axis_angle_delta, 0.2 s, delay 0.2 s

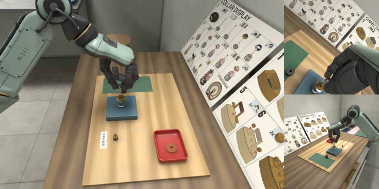R 770 125 121, 2 -5 -100, 98 -20 3, 8, tips 19 41 149, 31 68 150, 8 68 150, -14 49 72. Camera 685 -341 480, 24 72 -65, 96 -30 3

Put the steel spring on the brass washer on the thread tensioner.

position: 0.0 0.0 -0.2; rotation: -0.98 -0.17 0.07 0.5; gripper: 0.0; thumb: 0.1 0.7 -0.1; index: 0.0 -0.3 -0.1; middle: 0.0 -0.2 -0.1; ring: 0.0 0.0 0.1
